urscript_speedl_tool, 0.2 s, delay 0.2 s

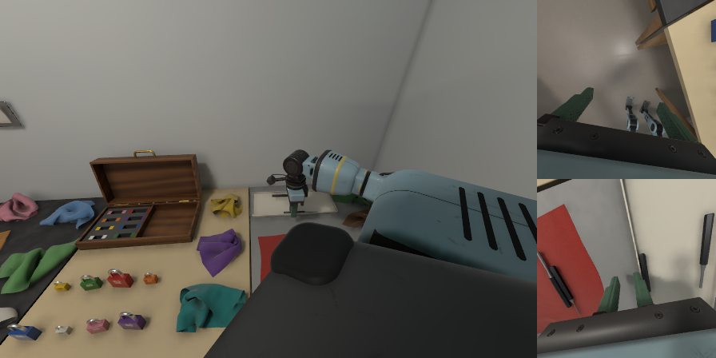R 93 529 557, 1 100 -1, -6 2 100, 24. L -533 470 -43, 0 100 0, 58 0 81, 110. Base. Head -54 34. Camera 1401, 0 57 82, 100 0 0

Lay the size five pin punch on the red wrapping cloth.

speedl(in_tool([0.023, 0.188, -0.002, 0.00, 0.00, 0.00]), a=5) # right
rq_move(199) # right
speedl(in_tool([0.000, 0.000, 0.000, 0.00, 0.00, 0.00]), a=5) # left
rq_move(0) # left
set_base([0.000, 0.000, 0.00])
set_head([0.00, 0.00])
